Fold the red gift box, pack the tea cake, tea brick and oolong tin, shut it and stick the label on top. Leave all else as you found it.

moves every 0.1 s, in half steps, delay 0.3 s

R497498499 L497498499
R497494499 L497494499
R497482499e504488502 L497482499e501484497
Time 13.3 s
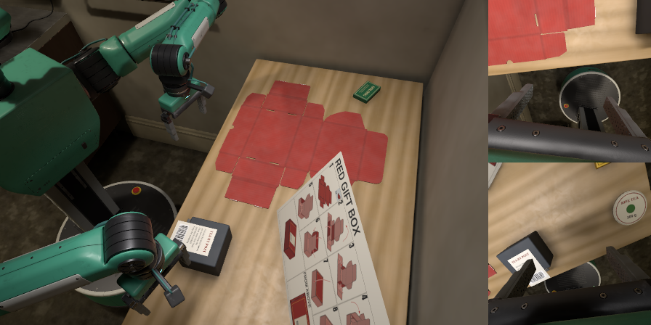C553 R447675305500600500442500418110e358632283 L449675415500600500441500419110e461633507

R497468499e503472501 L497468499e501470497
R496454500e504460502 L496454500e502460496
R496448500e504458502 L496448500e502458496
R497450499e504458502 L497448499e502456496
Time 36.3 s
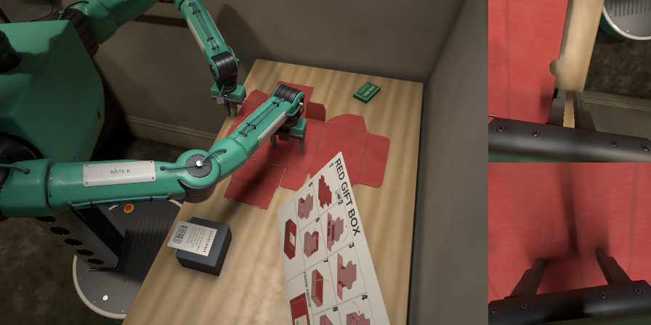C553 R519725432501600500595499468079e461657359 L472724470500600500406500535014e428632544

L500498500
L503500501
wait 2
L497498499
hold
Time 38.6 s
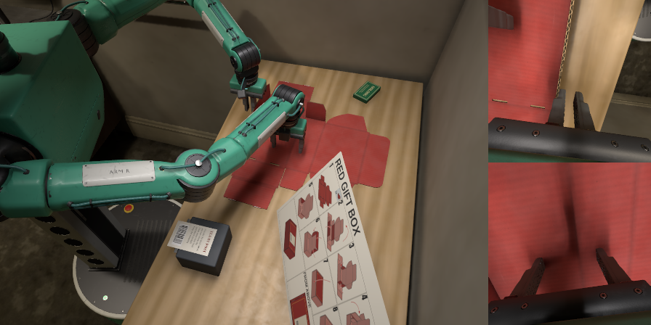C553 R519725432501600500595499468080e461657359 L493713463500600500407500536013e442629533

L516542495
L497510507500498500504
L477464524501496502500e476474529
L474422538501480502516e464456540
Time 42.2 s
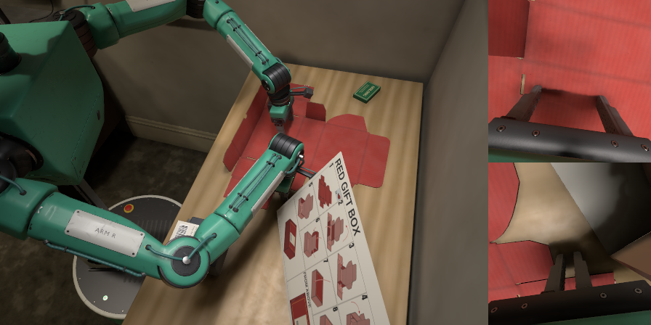C553 R514725386501600500463500407014e456669314 L521725451517598494464500407085e453637519

R514500515 L497516499
R511498514
R506490510
R505478511
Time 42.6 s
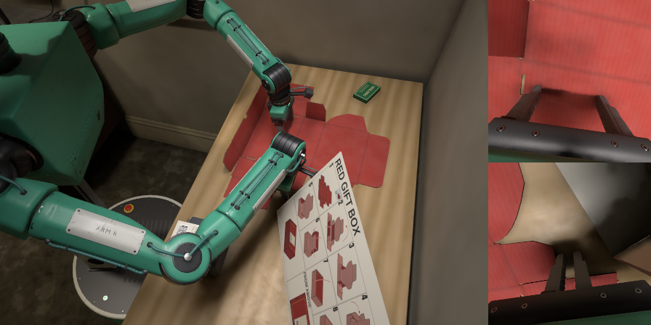C553 R516725388500600500463500407013e457669316 L521725451516598494464500407085e453637519

R503468512
R503462517
R507460522 L496516500
R509458530
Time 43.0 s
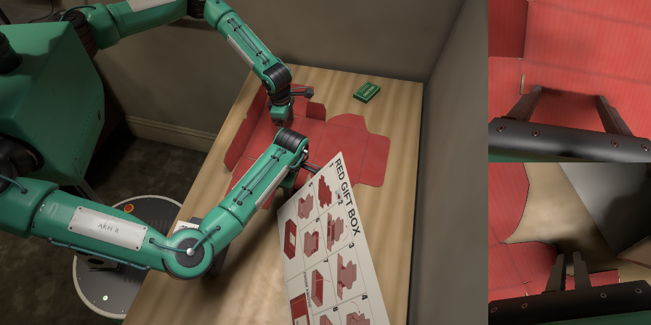C553 R517722389500600499463499407012e458667318 L521725451516598494465500406085e453637519

R512462537e515474531
R514466545
R519484557
R524506565
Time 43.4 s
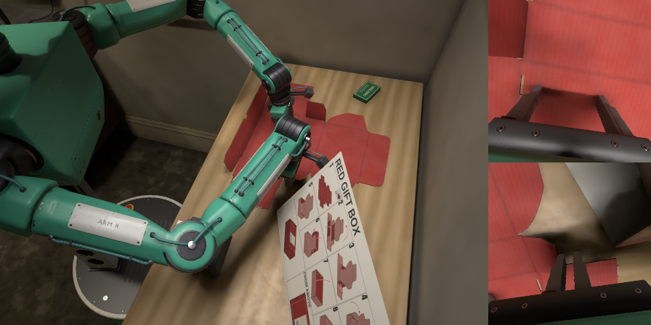C553 R519713393500600499463499407012e461662321 L521725451517598494465500406085e453637519

R526522567
R523528563
R520546554
R516558540
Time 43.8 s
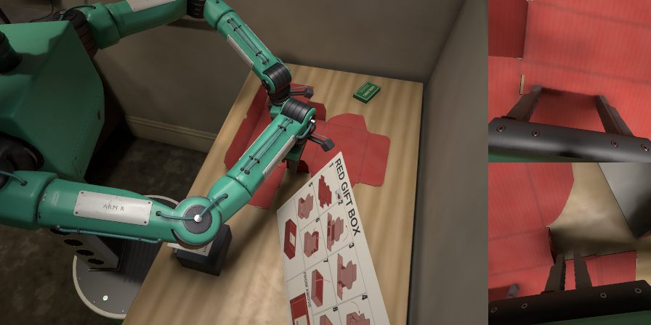C553 R523713406500600500463499407013e463660336 L521725451517598494465500406085e453637519

R508540521
R500506500502494499500
R489456471502472499500
R477416446500454500516e515470415
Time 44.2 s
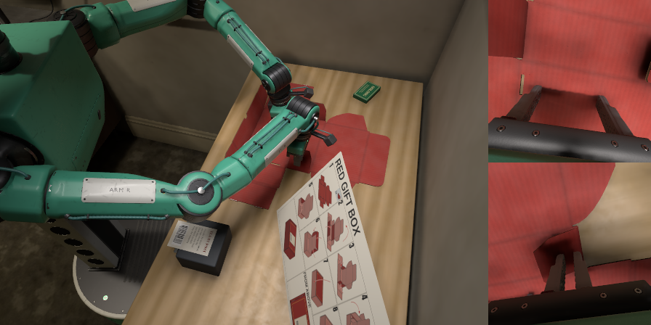C553 R527723415500600500464500407014e461662349 L521725451517598494465500406085e453637519

R472400437500464500500
R474414448501488502508
R501456490501524502500
R529502527498548501500
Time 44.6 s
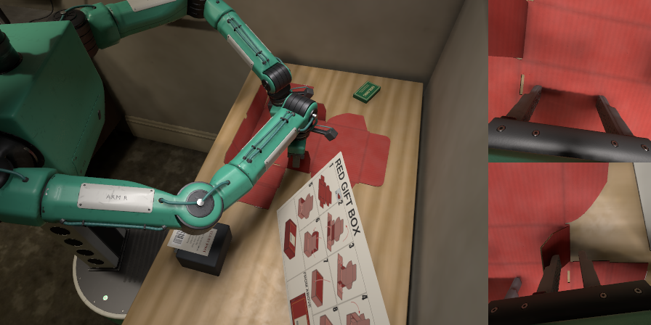C553 R522706405501600500487500401036e464657334 L521725451517598494465500406085e453637519

R526542531498538501500
R509560511500514500476
R501548497
R499524498
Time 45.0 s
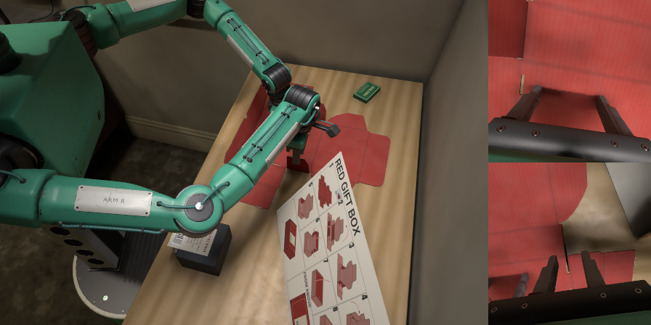C553 R526707408500600500465500406036e464656338 L521725451517598494465500406085e453637519

hold
R497502499
hold
hold
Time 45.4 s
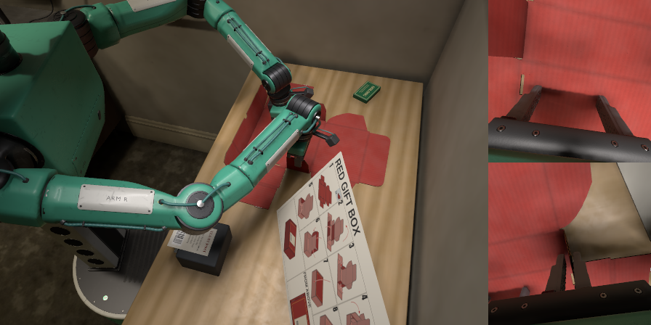C553 R526714408500600500464500407012e463660339 L521725451517598494465500406085e453637519

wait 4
R500500500
hold
R500500500
hold
hold
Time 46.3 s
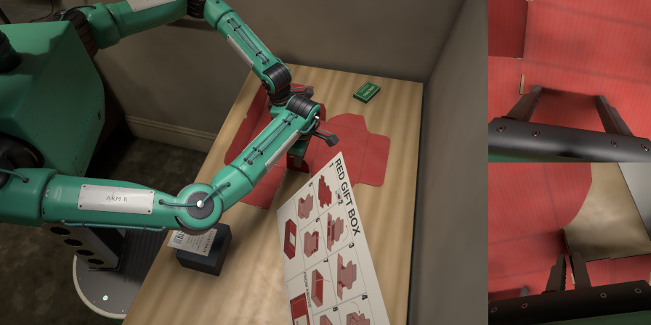C553 R526714408500600500464500407012e463660339 L521725451517598494465500406085e453637519

R499500498500500500497
hold
R499500498500500500497
hold
hold
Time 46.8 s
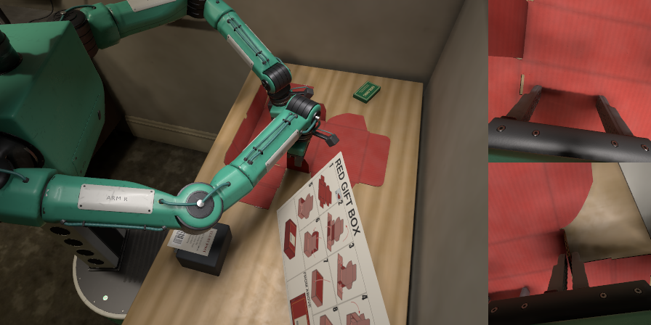C553 R526714408500600500464500407008e463660339 L521725451517598494465500406085e453637519

hold
R496496498495502492497
R489488502487500473500e502492477
R484484505482500460500
R483484506482500457506
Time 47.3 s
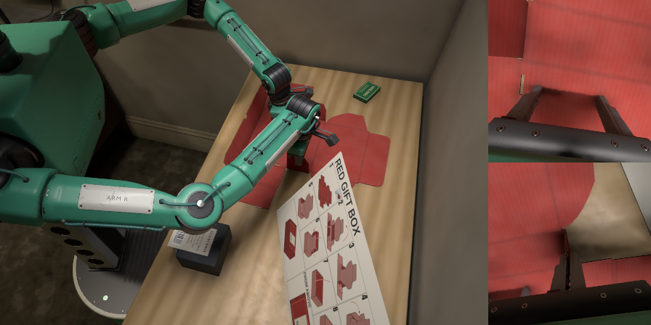C553 R526714409503600500464501407002e463660339 L521725451517598494465500406085e453637519

R483486506482500457500
R478486507482500457500
R470488509487500468500
R460494516495498484500
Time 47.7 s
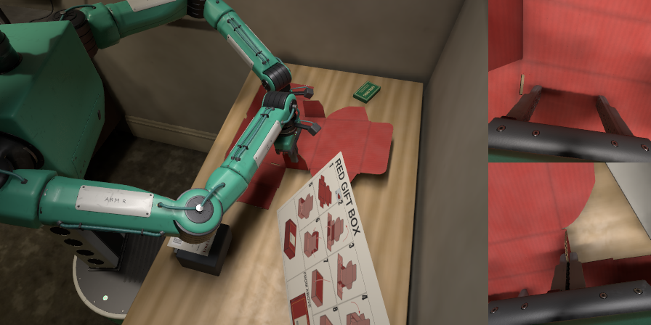C553 R523711410530595489464500407003e463659333 L521725451517598494465500406085e453637519

R452500521
R447508524
R448520526502498506500e496514512
R451530524
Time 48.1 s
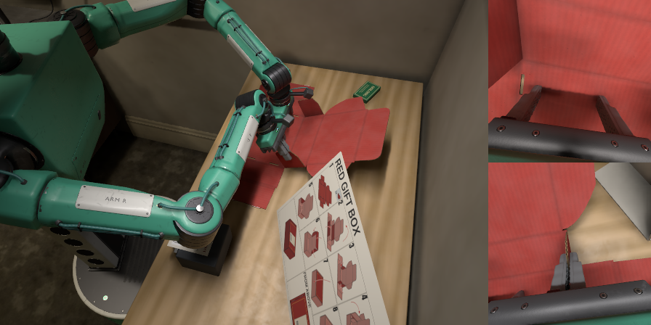C553 R517710411549585482464500407003e463660333 L521725451516599494463500407085e453637519

R458540519502496506506
R461548517
R473544513
R488528507
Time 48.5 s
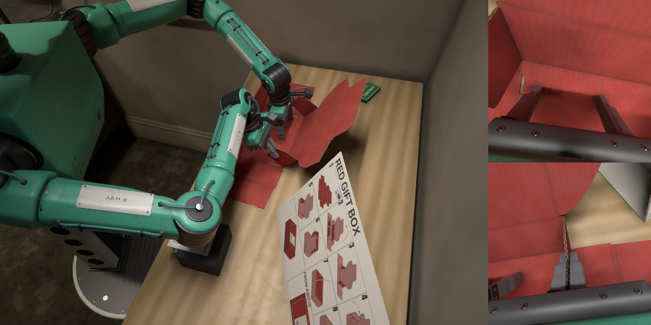C553 R508713415549585481463500407003e462663335 L520725451516598494463500407085e453637519

hold
hold
hold
hold
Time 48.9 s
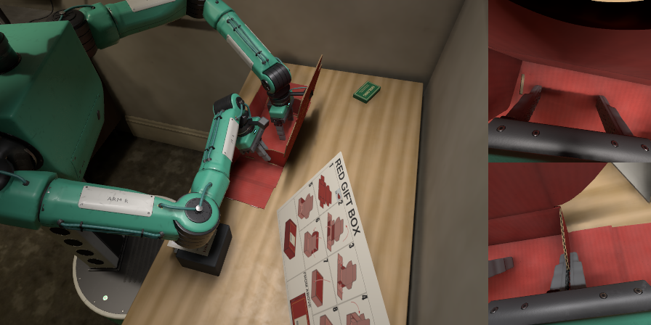C553 R503718417548586482464500407003e460666336 L520725451516598494463500407085e453637519

hold
L491466508500500500500
L482418513500502500500
L478386518501512497500e477444536
Re498502501 L472394523505524497506e475444535
L475428528510540496500
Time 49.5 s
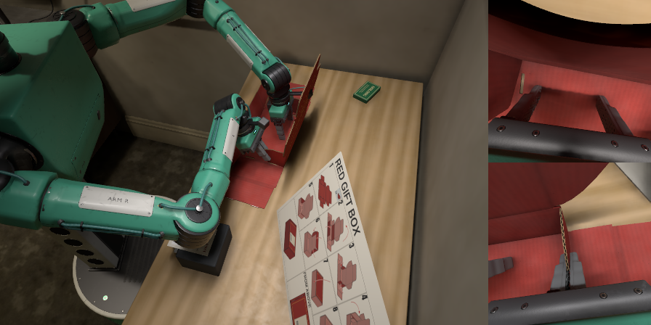C553 R504719417548586482464501407003e460666336 L520721452516599494463500407085e451634522

L476464534512554497507
R496504498 L480486536512562497500
L484492534511562495504
L484494531511560495500e480490520
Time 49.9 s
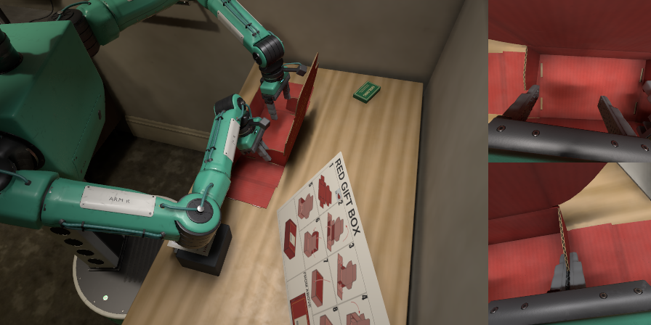C553 R504719417548586483465501406003e460666336 L515703457517598494443505418096e445625530

L481496531513560494504
L483498532513562494500
L483498532511562495504
L483498532511560495500
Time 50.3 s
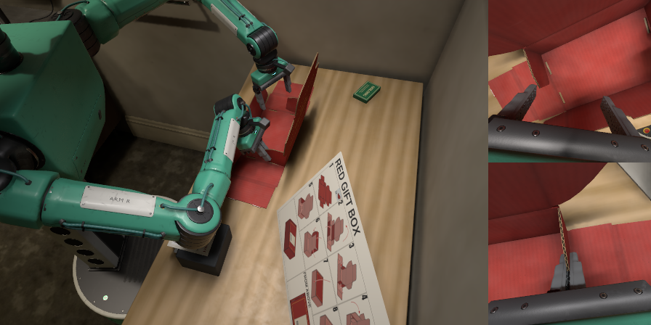C553 R503719417548586483465501406003e460667335 L511701466518598495410515458104e439624535

L484504531513558494500
L488532526511552495500e488506510
L495556518508540497500
L499542510506522498500
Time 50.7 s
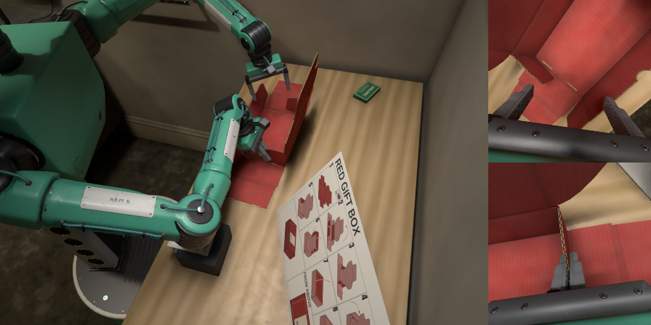C553 R503719417548586483465501406002e460666335 L508701472520598495402519497108e433624541

hold
hold
hold
L519506488497500495500
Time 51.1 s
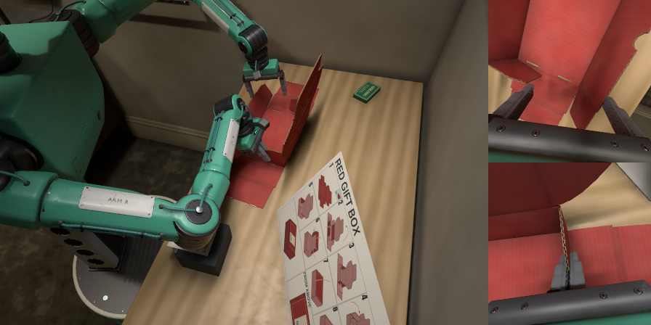C553 R503719417548586482464500407003e460666336 L506709476519598496405519523108e433626541

L537510484497504495500
L546512483498506497500
R495502508504496502506 L543514482498506497500
L528524485497502495500
